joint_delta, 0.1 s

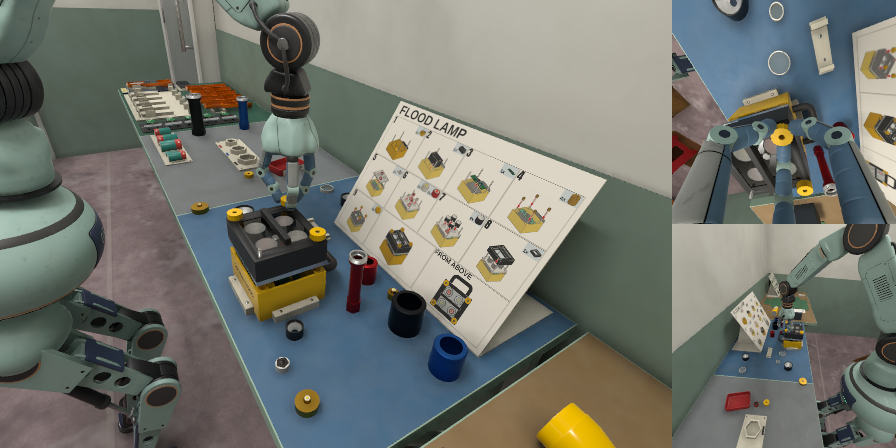R joints 36 23 103 5 48 9, 369 -286 141, -3 0 -100, 66 -75 -2, 19, tips 0 -18 146, 13 7 145, -16 9 146. Torso joints 255. Base. Camera 124 -820 459, 46 71 -53, 85 -52 5

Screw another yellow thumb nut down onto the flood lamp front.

R506507490509511765486t500512494i488495494m514489491 B500500500
